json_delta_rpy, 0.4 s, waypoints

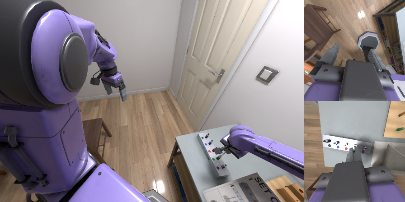R 524 -200 187, 27 -18 -95, -54 -84 0, 4. L 382 411 422, 0 0 -100, 0 -100 0, 94. Base. Camera 122 43 759, 63 37 -68, 51 -86 0

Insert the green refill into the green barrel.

{"right": {"position": {"x": 0.0, "y": -0.1, "z": -40.6}, "grip": 0.00}, "left": {"position": {"x": -0.2, "y": -0.3, "z": 0.2}}, "base": {"forward": 0.2, "left": 0.0, "turn_left": 0.0}}
